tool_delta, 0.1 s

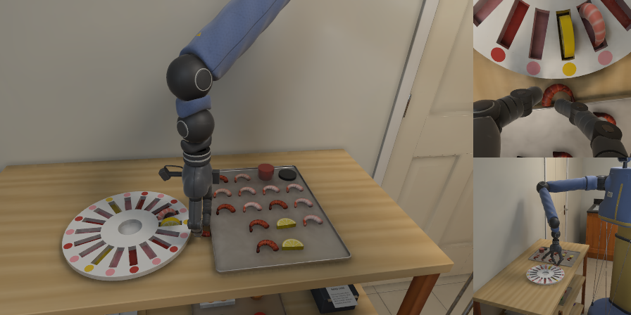R -75 530 602, 0 100 -1, 4 1 100, 72, tips 0 -24 177, 15 126 155, -15 14 178. Base. Camera 567, 2 49 87, 100 -3 0

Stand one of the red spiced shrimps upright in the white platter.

R500500506500500500501t500501500i500500500m500499500 B500500500
